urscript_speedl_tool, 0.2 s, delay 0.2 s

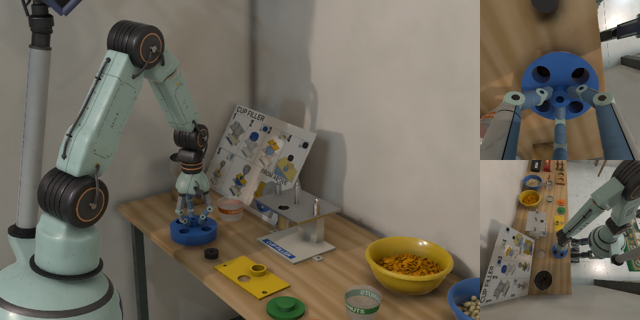R -139 771 1615, -1 100 0, -97 -1 24, 24, tips 0 -20 146, 17 10 146, -17 10 145. Base. Camera 1584, 0 34 94, 100 1 0

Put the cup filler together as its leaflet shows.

speedl(in_tool([0.001, 0.000, -0.132, 0.00, 0.00, 0.00]), a=5)
rq_move(238)
set_thumb([0.000, 0.012, -0.008])
set_index([-0.014, -0.008, -0.016])
set_middle([0.011, -0.006, -0.010])
set_base([0.000, 0.000, 0.00])
